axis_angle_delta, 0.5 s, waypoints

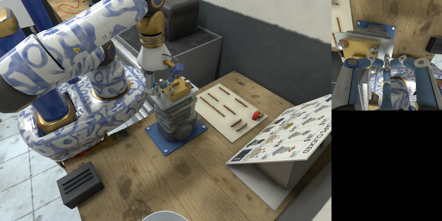R 145 -241 263, 0 1 -100, -93 36 0, 17, tips 0 -16 132, 14 8 132, -14 8 133. Base. Camera -56 -618 622, 35 58 -73, 83 -56 -4

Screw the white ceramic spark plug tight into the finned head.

position: 0.0 0.0 0.0; rotation: -0.01 -0.11 -0.99 1.5; gripper: 0.7; thumb: 0.0 0.5 0.0; index: -0.4 -0.2 0.0; middle: 0.4 -0.3 0.0
base: 0.0 0.0 0.0
